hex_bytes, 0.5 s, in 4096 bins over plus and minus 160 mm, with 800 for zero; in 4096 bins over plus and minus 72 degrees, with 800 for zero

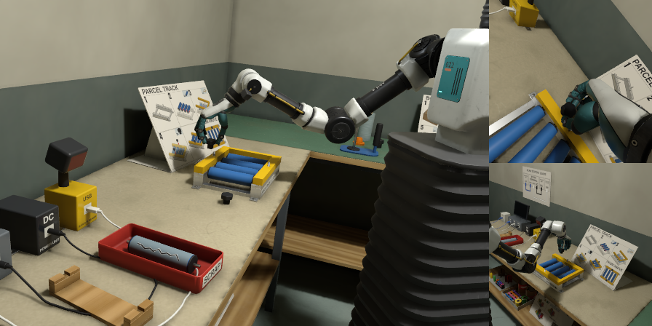R -73 343 1281, -1 100 0, -99 -1 -11, 28, tips 15 26 124, 22 69 125, 4 69 125, -12 65 121, -27 67 109. Base. Camera 479, 3 30 95, 99 -10 0

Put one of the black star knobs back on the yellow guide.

5FB7567FB8027FE785DD57F47FF8007FB7FD8098097FE7FF800800800800800800800800800
